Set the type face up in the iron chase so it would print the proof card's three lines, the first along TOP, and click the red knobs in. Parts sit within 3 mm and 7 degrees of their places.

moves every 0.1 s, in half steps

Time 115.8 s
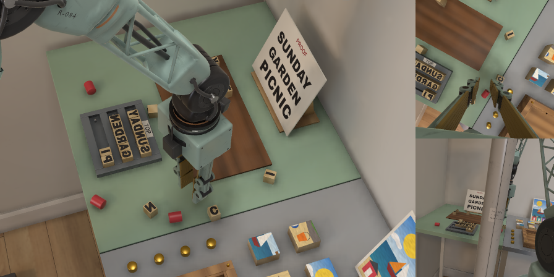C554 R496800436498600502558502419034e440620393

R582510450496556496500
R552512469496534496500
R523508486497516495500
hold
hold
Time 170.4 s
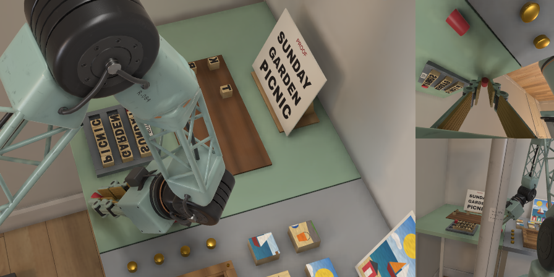C554 R448807434440571537447500415020e467635386

R506482505488498508500
R510480509473494506500
R511472512460490502500
R511468515450490493500
R511474518445490486500
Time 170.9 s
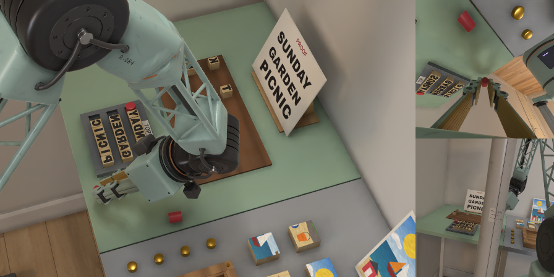C554 R450800436437577514451476416020e457631394

R507478517445492480500
R507488517446494473500
R505494515449496467500
R505502515451498462500
R504506514455500454500
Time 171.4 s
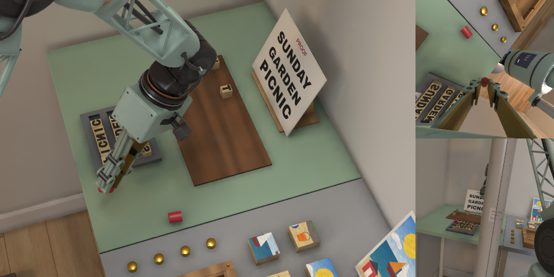C554 R452797440458586473444452432020e439629412

R504510514459500450500
R502514513464498447500
R501518511467498444500
R499520510473498441500
R499522510478496437500
